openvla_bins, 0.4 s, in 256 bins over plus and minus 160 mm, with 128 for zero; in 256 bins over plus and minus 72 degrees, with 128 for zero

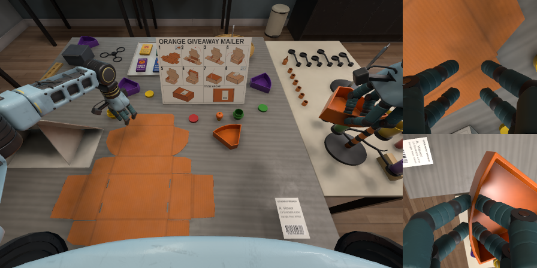R 360 -34 391, -1 54 84, 11 -84 54, 0, tips 19 -4 130, 19 9 130, -19 6 130, -19 -6 130. L -312 -69 704, 0 55 84, -82 -48 31, 23, tips 19 20 131, 19 -20 131, -19 -20 131, -19 20 131. Base. Head 0 57. Camera 657, 0 -54 -84

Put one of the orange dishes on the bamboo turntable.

128 128 128 128 128 128 0 128 128 128 128 128 128 128 128 128 128 128 128 128 128 128 128 128 128 53 128 128 128 128 128 128 128 128 128 128 128 128 118 126 115 128 128
